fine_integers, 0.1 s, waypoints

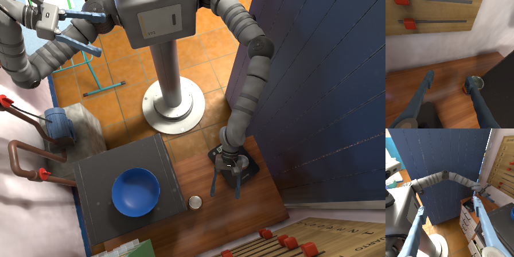R 293 -214 588, 25 88 -41, 97 -22 12, 124. L 844 65 198, 74 -27 -62, -35 -94 -1, 84. Camera 862 -76 1255, -28 8 -96, 27 96 0
29345,-21383,58766,-16808,-14584,-12089,12400,84448,6476,19830,26542,-4919,12908,8392

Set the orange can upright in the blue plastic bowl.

29336,-21385,58772,-16800,-14583,-12090,12400,82981,-2075,19588,23307,-8542,13103,8392
